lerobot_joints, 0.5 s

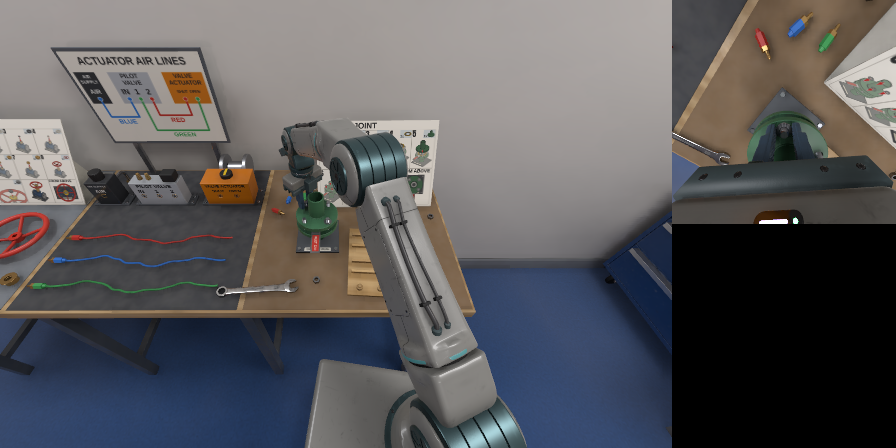R joints -30 53 5 65 -4 62 -19, 613 348 127, 0 0 -100, 80 -60 0, 23. Torso joints 534. Base. Camera 1 162 741, 65 10 -75, 14 -99 0
{"j1.pos": -29.5, "j2.pos": 52.9, "j3.pos": 5.0, "j4.pos": 65.1, "j5.pos": -4.4, "j6.pos": 62.0, "j7.pos": -18.7, "grip.pos": 21, "t1.pos": 533.6, "forward.pos": 0.0, "left.pos": 0.0, "turn_left.pos": 0.0}

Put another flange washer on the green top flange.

{"j1.pos": -29.5, "j2.pos": 52.5, "j3.pos": 5.1, "j4.pos": 64.9, "j5.pos": -4.4, "j6.pos": 62.7, "j7.pos": -18.8, "grip.pos": 35, "t1.pos": 533.7, "forward.pos": -0.1, "left.pos": 0.0, "turn_left.pos": 0.0}
